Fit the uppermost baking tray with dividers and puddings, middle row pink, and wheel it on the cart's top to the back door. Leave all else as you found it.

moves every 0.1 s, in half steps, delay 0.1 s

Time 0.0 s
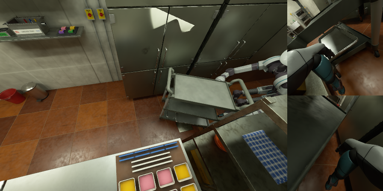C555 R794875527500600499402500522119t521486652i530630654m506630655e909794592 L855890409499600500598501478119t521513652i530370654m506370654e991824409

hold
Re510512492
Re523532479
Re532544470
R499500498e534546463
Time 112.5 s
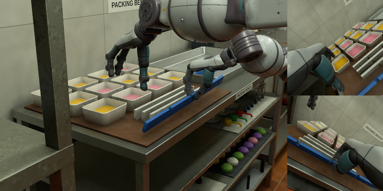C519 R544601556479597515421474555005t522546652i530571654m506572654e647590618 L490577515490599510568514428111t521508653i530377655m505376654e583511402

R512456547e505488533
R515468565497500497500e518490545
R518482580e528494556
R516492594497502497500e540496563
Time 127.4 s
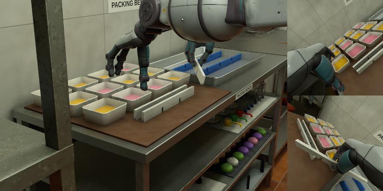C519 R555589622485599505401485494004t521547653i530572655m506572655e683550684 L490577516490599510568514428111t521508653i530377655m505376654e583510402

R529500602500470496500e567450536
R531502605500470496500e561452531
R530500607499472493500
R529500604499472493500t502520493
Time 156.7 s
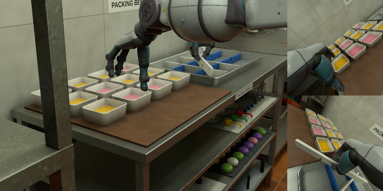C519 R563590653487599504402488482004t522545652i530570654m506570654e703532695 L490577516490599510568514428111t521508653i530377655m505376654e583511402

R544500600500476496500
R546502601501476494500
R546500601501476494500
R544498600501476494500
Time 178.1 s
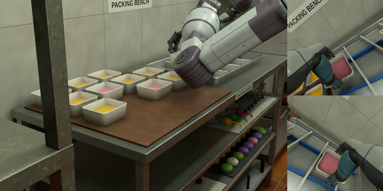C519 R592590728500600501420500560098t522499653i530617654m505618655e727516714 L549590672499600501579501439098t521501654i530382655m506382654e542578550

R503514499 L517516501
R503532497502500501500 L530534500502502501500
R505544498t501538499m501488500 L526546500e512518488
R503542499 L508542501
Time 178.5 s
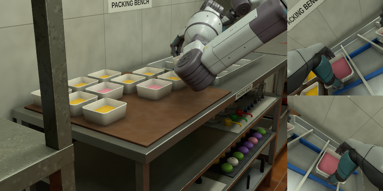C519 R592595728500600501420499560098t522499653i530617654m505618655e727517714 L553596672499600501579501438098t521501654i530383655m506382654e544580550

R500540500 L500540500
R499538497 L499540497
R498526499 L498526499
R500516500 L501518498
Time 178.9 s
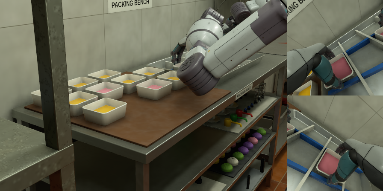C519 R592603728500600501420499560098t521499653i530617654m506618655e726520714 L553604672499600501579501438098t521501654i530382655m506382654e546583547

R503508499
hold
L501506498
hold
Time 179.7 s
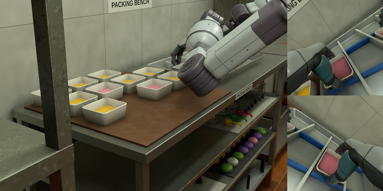C519 R592605728499600502420498560098t521499653i530617654m506618655e726521714 L553606672500600501579501439098t521501654i530382655m506382654e546584547

L500498500
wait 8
R500500500t501521501i500486501m500493500 L500500500500500500500t500481501i500512501m500507500
Rt500502500i500499500m500499500 Lt500498500i500501500m500501500
Rt500499500i500501500m500501500 Lt500501500i500499500m500499500
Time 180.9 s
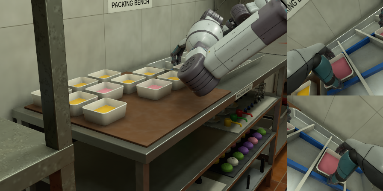C519 R592605728499600502420498560099t521499653i530618654m506618655e726521714 L553606672500600501579501438099t521501654i530382655m506382654e546583547

hold
Rt500500501i500501500m500501500 Lt500500501i500499500m500499500
Rm500501500 Lm500499500
Rt500498500i500503500m500504500 Lt500500501i500499500m500498500
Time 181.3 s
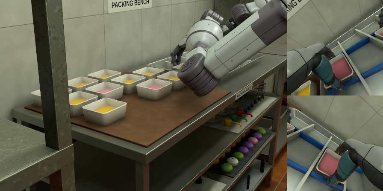C519 R592605728499600502420498560103t521496653i530620654m506620654e726521714 L553606672500600501579501438103t521504654i530380655m506380654e546583547

Ri500503500m500504500
R499486497t500497499m500502500 L497486497
R495454491498500499500t500499500m500499500 L492456492501500503500t500500499
R488436477t500499500i500499500m500498500 L476438485t500502499
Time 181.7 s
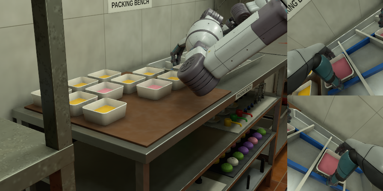C519 R592603727499600502420498560109t521494653i530623654m506624654e726521714 L553604672500600501579501438105t521504654i530379655m506378654e546583547

R476448461 L455448474t500501500i500502501m500501500
R466472444 L438470462t500502499i500499500m500500501e466478463
R458484436 L422484455i500499500m500500501e465480450
R452490429 L413490453m500499500e468482443
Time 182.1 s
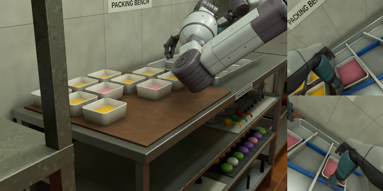C519 R587594718499600501420499560108t521494653i530622654m506622654e723520715 L542594665498600501579502438106t521505654i530379655m506378655e541579543

R452494425t500501500 L411494450499498497500e473484438
R454498421500498500500 L411498448m500500499e475484437
R454500421 L410498447e478482436
R453500423 L410498447e480482437
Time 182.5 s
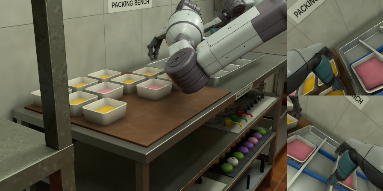C519 R576593701499600501419499559107t521495653i530622654m506622654e711525717 L523593655499600501579501439107t521506653i530378655m506378654e534575529

R451500422 L408500447e481482439
R451502422e423524501 L408502447500498500500e484482443
R453500423e420522498 L410500447e484480447
R453498423e419522495 L409496449
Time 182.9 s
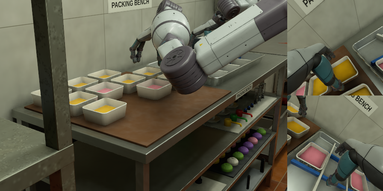C519 R566593684499600501419499559107t521495653i530622654m506622654e695531717 L503593643500600500580501440107t521506653i530378655m506378654e530571516

R454502421e417526490 L410500447
R451500422e416526487 L410498447500498500500
R453498423e415524485 L410498447
R453502423e415526480 L410502447
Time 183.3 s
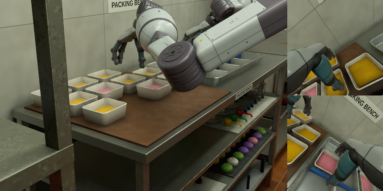C519 R557592669499600501419499559107t521495653i530622654m506622654e677536715 L485593633500600500580500440107t521506653i530378655m506378654e527566506

R453500423e415524476 L410498447
R453498423500498500500e414520473 L409494449502498501500
R454502421e415520469 L410500447
R452502420e415520465 L411504448
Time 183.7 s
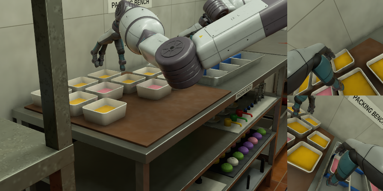C519 R546593650500600501419499559107t521495653i530622654m506622654e658541710 L463593620500600500581500441107t521506653i530378655m506378654e525561499

R449500421e415518459 L410500447
R452508420e417520455 L410510447500498500500
R453514418e419522451 L413516449
R459514434e435518459 L431516459
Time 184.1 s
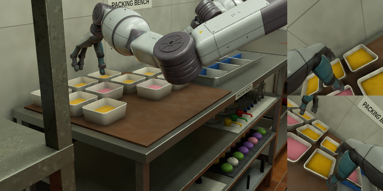C519 R535594632500600501419500559107t521495653i530622654m506622654e640545701 L443595609500600500581500442107t521506653i530378655m506378654e524557496

R478506466 L466508478
L493500497
hold
hold
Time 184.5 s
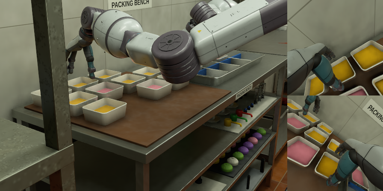C519 R531595625500600501419499559107t521495653i530622654m506622654e631548695 L436596605500600501581500442107t521506653i530378655m506378654e523556496

hold
hold
hold
hold
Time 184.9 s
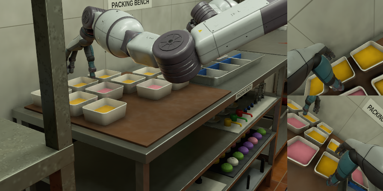C519 R531595625500600501419499559107t521495653i530622654m506622654e631548695 L436596605500600500581501442107t521506653i530378655m506378654e523556496

R502500501
hold
R502502501 L501500503
hold
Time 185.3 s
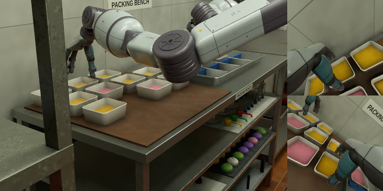C519 R531595626500600501419499559107t521495653i530622654m506622654e631548695 L436596605499600500581501442107t521506653i530378655m506378654e523556496

hold
L500498500
hold
R500502500t500499500 L500500500t500501500m500499500
R497514501t500498500i500502500m500502500 L496514498t500502501i500498500m500498501
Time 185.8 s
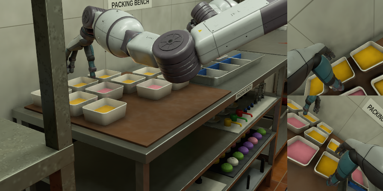C519 R531595626500600501419499559107t521495653i530622654m506622654e631548695 L436596605500600500581501442107t521506653i530378655m506378654e523556496

R495528502500498500500t500498500 L493530497500502500500
R497532503 L495536498m500499500
R499530502 L496532498
R500526500 L500526500500500500500
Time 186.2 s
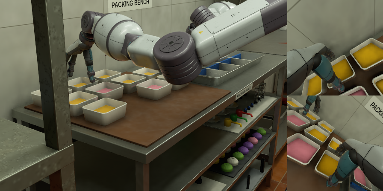C519 R531600626500600501418500558111t521492653i530624654m506623655e632550695 L435601605500600500581500441111t521508654i530376655m506376655e524558496

R500522500 L502522501
R500512500
L500504500
hold
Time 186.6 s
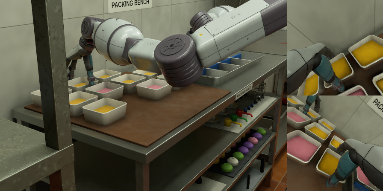C519 R531604626500600501418499558111t521492653i530624654m506624654e633552694 L435606605500600500581500441111t521508654i530376655m506376654e525559497

hold
hold
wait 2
R498500499 L498500499
hold
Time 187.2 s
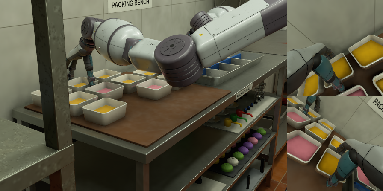C519 R531605626500600501418499558111t521492653i530624654m506624654e633553694 L435606605500600500581500441111t521508654i530376655m506376654e525559497

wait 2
Rt500504500i500495500m500497500 Lt500499500i500503500m500503500
Rt500506500i500493500m500495500 Lt500497500i500504500m500505500
Ri500494500m500495500 Li500504500m500505500
Rt500505500i500499500m500495500 Lt500497500i500504500m500505500
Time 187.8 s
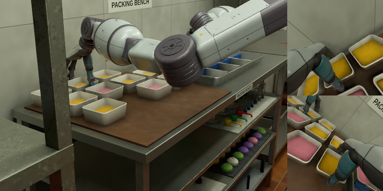C519 R530605626500600501418499558104t521496653i530620654m506621654e633553694 L435606605500600500581500441107t521506654i530379655m506379654e525559497

Rt500505501i500495501m500499500 Lt500497500i500504500m500501500
Rt501519502i499487502m500495500 Li500501500m500501500
Rt501532501i499478501m500491500 Lt500484502i500509501m500505500
Rt501537500i499475501m500488500 L500500500t501471502i500517502m500510500
Lt501466502i500522502m500512500
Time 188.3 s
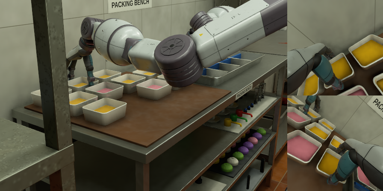C519 R530605626500600501418499558098t521499653i530617655m506619654e633553694 L435606605500600500581500441100t521503654i530382655m506382654e525559497

R500498500t502536499e500492504 L500498500t501466500i499523501m500514500
R500484500e498486505 L500486500
R500458500e495478507 L500460500
R503434503e495470511 L503432503
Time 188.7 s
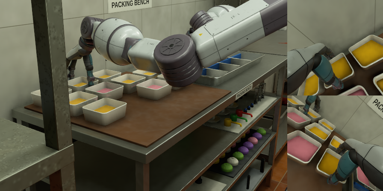C519 R530604626500600501418500558098t521500654i530617655m506618654e633551694 L435605605500600500581500441098t521502654i530383655m506383655e524559497

R509424508e500464515 L512418507
R523434517e513468521 L525430518
R533444530e528472530 L535442530
R543460541e548478536 L548458545
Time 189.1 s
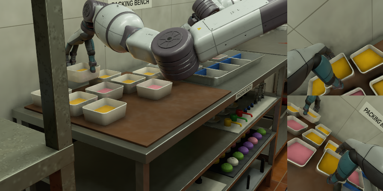C519 R533588629499600501418499558098t521500654i530618655m506618655e633545698 L438589608499600501581501441098t522502654i529383655m506383655e522554497

R557478555e567484540 L562480558
R566490564e586484544 L573488567
R573498569e596486544 L580498572500502500500
R576502570500502500500e604486541 L584504574
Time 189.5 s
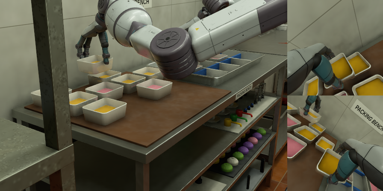C519 R544584639499600501418499558098t521500654i530618655m506619655e647541706 L449585618500600501581501441098t522502654i529383655m506383655e522555502

R576504570e609482535 L582506573
R574502570e612478529 L579502574
R574504570e613476525 L582502573500502500500
R576506570e614474519 L584506574
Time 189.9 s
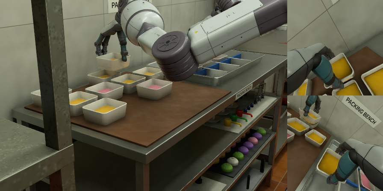C519 R562585657499600501419499558098t521500654i530618655m506618655e671537714 L469586637500600501580501440098t522502654i529383655m506383655e523559511

R575500572500502500500e614468513 L581500575
R574498570e615464507 L581496575
R577500569499502497500e616464500 L584502572
R576498570e613460495 L582500573500502500500
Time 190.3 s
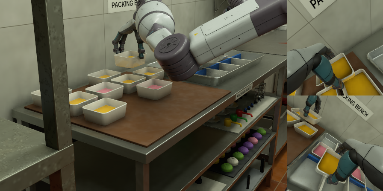C519 R578587672499600501419499559098t521500654i530618655m506618655e696531717 L487587653500600501580501440098t522502654i529383655m506383655e526563524

R574496571e611454490 L579494574
R574500570e610456483 L582500573
R574498570500502500500e604454478 L582500573
R574498570 L582498573500502500500
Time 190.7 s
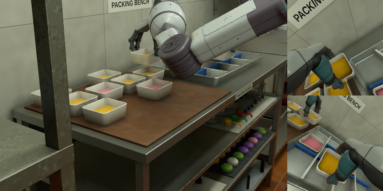C519 R594586688500600501420499559098t521500654i530618655m506619655e721522715 L505587669500600501579501439098t522502654i529383655m506383655e530565538

R576502570t501535499 L582504571
R576506570 L580506572t499466500e530502570
R576512570 L578510571e531502568
R560514557 L563512556e529504554
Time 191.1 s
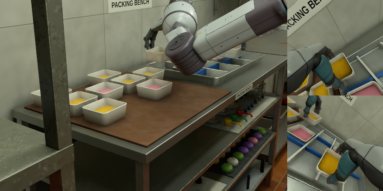C519 R611588704500600501420499560098t521500654i530618655m506618655e742511708 L523589685500600500579500438098t521502654i529383655m506383655e536567554

R531508529 L534508528e517504527
Le502498505
L495496496502500501500
hold
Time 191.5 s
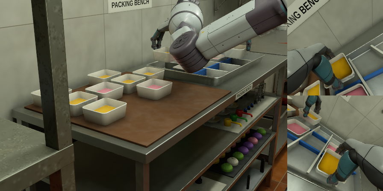C519 R617590710499600501420499560098t521500653i530617655m505619655e750507704 L529590691500600500579500439098t520502654i529383655m506383655e540567562

hold
L502496501
hold
Lt502466500
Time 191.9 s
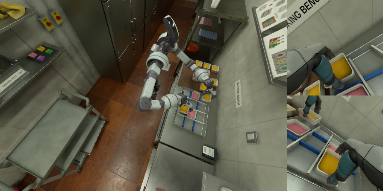C562 R637791361501600499592499460098t521500653i530617655m505619655e506708335 L718791400501600499409501541098t520502654i529383655m506383655e677768523

R500496503
hold
R499496504 L500496503
hold
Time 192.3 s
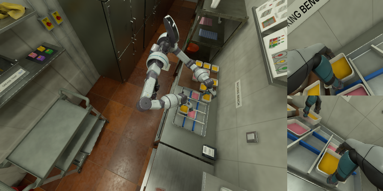C562 R637791361500600499592499460098t521500653i530617655m505619655e506708335 L718791401501600499409501541098t521502654i529383655m506383655e677768523

L499496502
R500496500
hold
R499498502 L502498501
R492512504502500501500 L506514499500500497500
R486530505 L512532497498500496500
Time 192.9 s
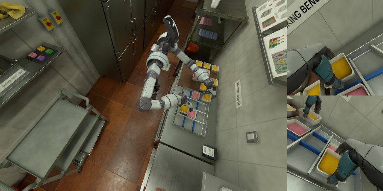C562 R637790362501600499592499460098t521500653i530618655m505619655e506708335 L718791401501600499409501541098t521502654i529383655m506383655e677768523

R489540504504500505500 L510542497496500492500
R496540502504500508500 L503540500494500491500
R502536501502500507500 L499538502498500493500
R502532501 L498532503
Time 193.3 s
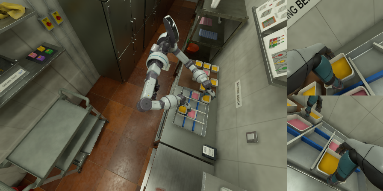C562 R635799362497600502592504460098t521500653i530618655m505619655e508710334 L720800400505600497409506541098t521502654i529383655m506383655e675772525

R508520496 L489518504498500499500
R517508491 L478510509
R515508494498500493500 L484510508501500506500e499500504
R502514501494500488500 L496516502504500511500
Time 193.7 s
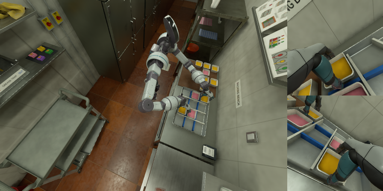C562 R637804361495600502592505460098t521500653i530617655m505618655e511712334 L718805401507600496409508541098t521501654i529383655m506383655e673776527

R495514504 L503512500506500509500
R496506502500500497500
R500502500 L500502500
hold
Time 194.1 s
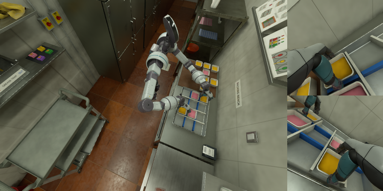C562 R638806361502600499592498460098t521500653i530617655m505619654e510713334 L717807401500600499409501541098t521502654i529383655m506383655e673774526

R500498500500500500500 L500498500500500500500
hold
hold
hold
